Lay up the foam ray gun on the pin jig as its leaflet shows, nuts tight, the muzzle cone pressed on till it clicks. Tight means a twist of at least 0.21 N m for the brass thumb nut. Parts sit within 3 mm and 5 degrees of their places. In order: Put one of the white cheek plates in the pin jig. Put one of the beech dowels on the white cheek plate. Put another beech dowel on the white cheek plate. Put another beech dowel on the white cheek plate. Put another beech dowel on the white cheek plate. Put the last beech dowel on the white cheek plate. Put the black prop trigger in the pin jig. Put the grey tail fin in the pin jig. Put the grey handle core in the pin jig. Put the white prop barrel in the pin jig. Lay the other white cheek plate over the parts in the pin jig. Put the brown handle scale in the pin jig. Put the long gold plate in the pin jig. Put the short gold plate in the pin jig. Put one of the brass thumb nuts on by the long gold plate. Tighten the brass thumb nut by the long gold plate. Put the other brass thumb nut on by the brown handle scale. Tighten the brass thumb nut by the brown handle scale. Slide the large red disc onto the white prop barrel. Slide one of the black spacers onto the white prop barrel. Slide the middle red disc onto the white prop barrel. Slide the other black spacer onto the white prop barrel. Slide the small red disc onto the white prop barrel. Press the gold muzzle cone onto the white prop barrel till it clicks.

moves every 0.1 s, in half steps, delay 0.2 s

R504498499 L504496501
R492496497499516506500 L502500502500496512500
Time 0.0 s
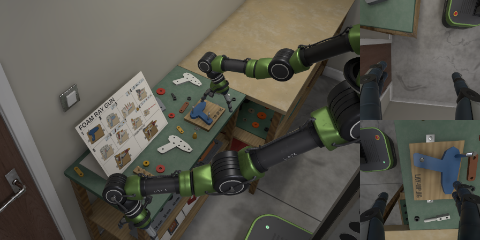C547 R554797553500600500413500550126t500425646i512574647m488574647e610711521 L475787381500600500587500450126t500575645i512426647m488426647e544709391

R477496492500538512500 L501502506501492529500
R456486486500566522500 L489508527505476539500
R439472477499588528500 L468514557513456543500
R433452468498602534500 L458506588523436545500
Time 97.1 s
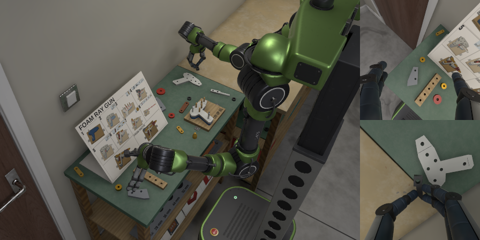C547 R532805640496600498407495464006t500488645i512511646m488511646e582743577 L464776440451587506491488599126t500575645i512426647m488426647e567765443

hold
hold
hold
hold
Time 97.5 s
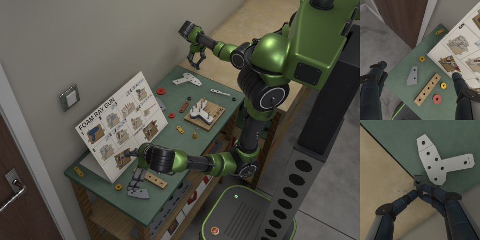C547 R531804639496600498407496464006t500488645i512511646m488511646e582743577 L464777438451587507491487599126t500575645i512426647m488426647e568765443

hold
hold
hold
hold
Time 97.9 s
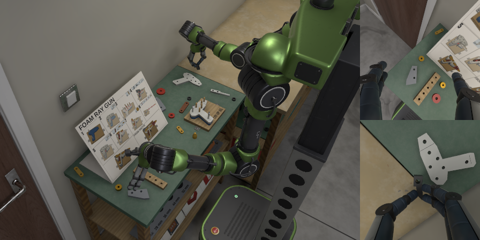C547 R532804640496600498407496464006t500488645i512511646m488511646e582743577 L464776439451587507491487599126t500575645i512426647m488426647e568765443

hold
hold
hold
R503490492510508514500
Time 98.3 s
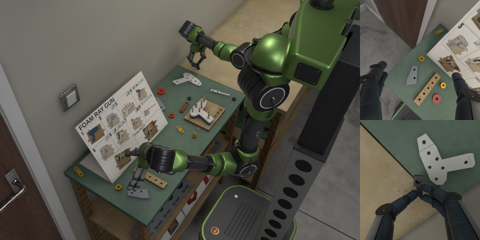C547 R532804640496600498407496464006t500488645i512511646m488511646e582743577 L464776439451587507491487599126t500575645i512426647m488426647e568765443

R507480483519518530500t500511496i500489496m500490496
R512476457529532546500
R516476434530546558500
R519480404527560566500
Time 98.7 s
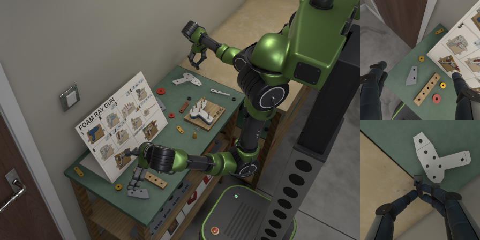C547 R532802638483598508405486472006t500487645i512511646m488511646e589750570 L464776439451587507491487599126t500575645i512426647m488426647e568765443

R522484384518572570500
R522486374506580570500
R520486372493584566500
R518486375479588559500
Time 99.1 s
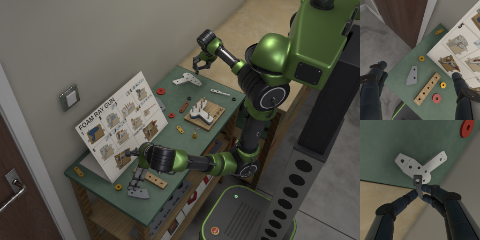C547 R534799620455583533413451505006t500487645i512511646m488511646e610763550 L464776439451587507491487599126t500575645i512426647m488426647e568765443

R517486379468590553500
R516486383458590545500
R516486385449590536500
R514486383443588527500
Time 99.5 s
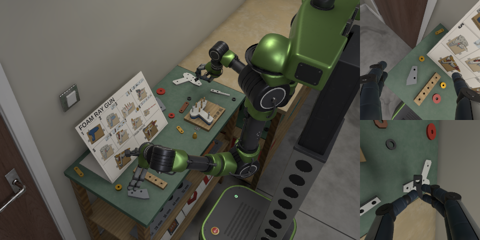C547 R537796600451573548448432551006t500487645i512511646m488511646e625765538 L464776439451587507491487599126t500575645i512426647m488426647e568765443

R513488380436588515500
R513492376432586504500
R514498373428582494500
R513504376430574484500
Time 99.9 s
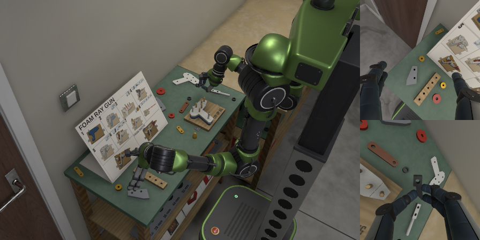C547 R539794580467584543493453588006t500487645i512511646m488511646e630765535 L464776439451587507491487599126t500575645i512426647m488426647e568765443

R512508386435568476500
R507514412442558472500
R505518438452548471500
R502514466467532478500
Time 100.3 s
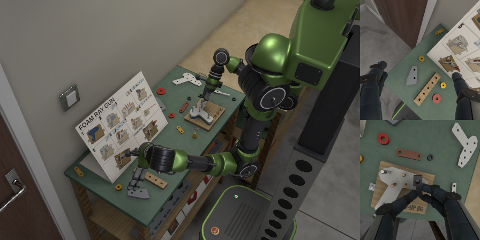C547 R542796560491598517529486595006t500487645i512511646m488511646e628765536 L464776439451587507491487599126t500575645i512426647m488426647e568765443

hold
hold
hold
hold
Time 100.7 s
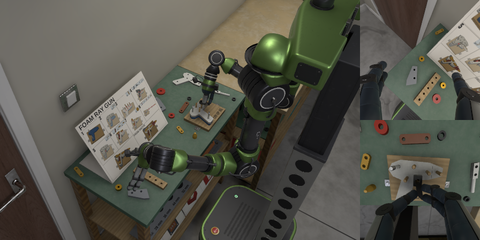C547 R542798555502600503541496591006t500487645i512511646m488511646e625765537 L464776439451587507491487599126t500575645i512426647m488426647e568765443

hold
R504502501502500502500
R504506501503502505500
R506508499503502507500
R504508499
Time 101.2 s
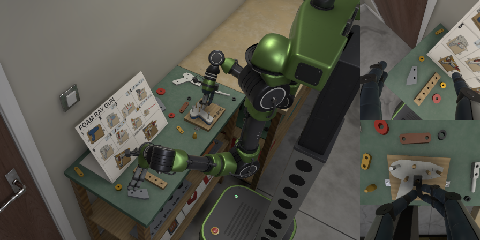C547 R542798555501600504541496591006t500487645i512511646m488511646e626765537 L464776439451587507491487599126t500575645i512426647m488426647e568765443

R504510499
R502510500
hold
hold
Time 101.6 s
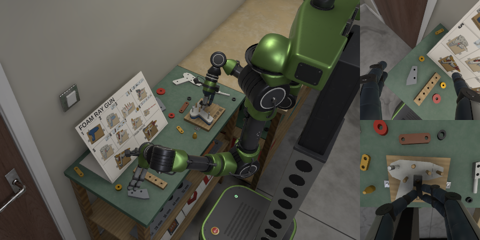C547 R543800555499600505542496591006t500487645i512511646m488511646e628765536 L464776439451587507491487599126t500575645i512426647m488426647e568765443

hold
hold
R502512500
R502526500
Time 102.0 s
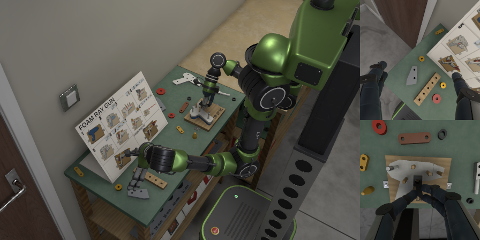C547 R542800555499600505542496591006t500487645i512511646m488511646e628765536 L464776439451587507491487599126t500575645i512426647m488426647e568765443

R502534500
R502532500
R502522500
hold
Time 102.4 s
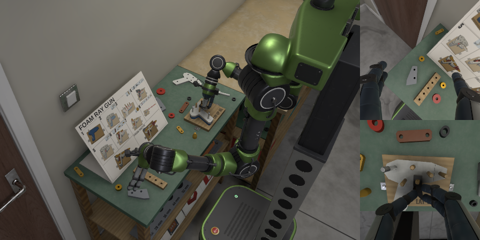C547 R542805555499600505542496591006t500487645i512511646m488511646e629765536 L464776439451587507491487599126t500575645i512426647m488426647e568765443

hold
R504502499
hold
hold
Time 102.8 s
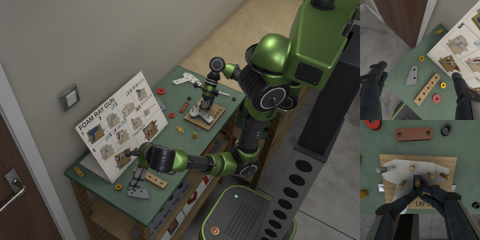C547 R542806555499600505542496591006t500487645i512511646m488511646e629765536 L464776439451587507491487599126t500575645i512426647m488426647e568765443

Rt500506498i500495498m500495498
Rt500501500i500500501m500499500
Rt500498500i500502500m500501500
Rt500497500i500503500m500502500
Rt500496500i500503500m500503500
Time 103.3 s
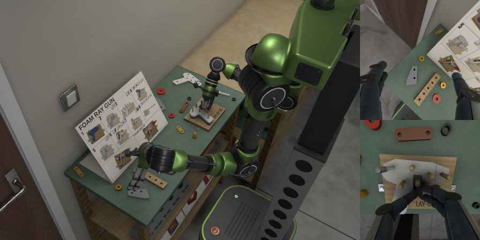C547 R543806555499600505542496591008t500487645i512511647m488512647e629765536 L464776439451587507491487599126t500575645i512426647m488426647e568765443

Rm500502499
hold
Rt500496501i500503501
R502496498t500495501i500503500
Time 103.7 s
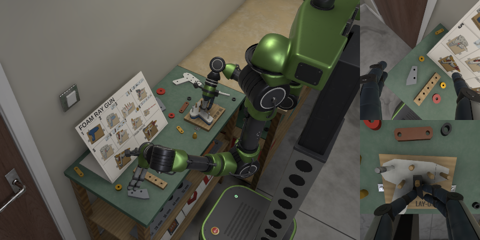C547 R543806555499600505542496591011t500486644i512513646m488515646e629765536 L464776439451587507491487599126t500575645i512426647m488426647e568765443

R502486498
R500474498t500495501i500502500
R500464500t500498501
R502466500t500501500
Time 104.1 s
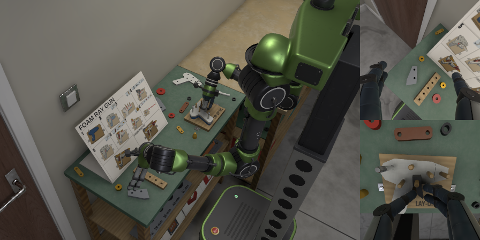C547 R543805555499600505542496591016t500482645i512515646m488515646e629765536 L464776439451587507491487599126t500575645i512426647m488426647e568765443

Rm500501501
R502490500
hold
hold
